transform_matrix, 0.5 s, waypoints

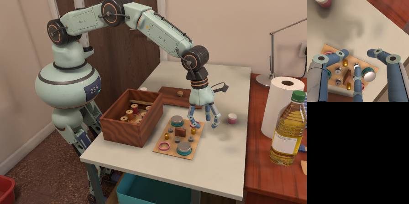R 696 -185 878, 21 -6 -98, -1 -100 6, 49, tips 0 -33 147, 28 16 146, -28 16 147. Base. Camera 794 -932 1426, -33 79 -52, 94 34 -7
matrix: 0.978 -0.013 0.208 0.696 0.001 -0.998 -0.065 -0.185 0.209 0.063 -0.976 0.878; gripper: 0.049; thumb: 0.000 -0.033 0.147; index: 0.028 0.016 0.146; middle: -0.028 0.016 0.147
base: 0.000 0.000 0.000

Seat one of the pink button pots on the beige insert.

matrix: 0.874 0.254 0.413 0.782 0.313 -0.946 -0.079 -0.051 0.371 0.199 -0.907 0.857; gripper: 0.051; index: 0.029 0.017 0.147; middle: -0.029 0.017 0.147
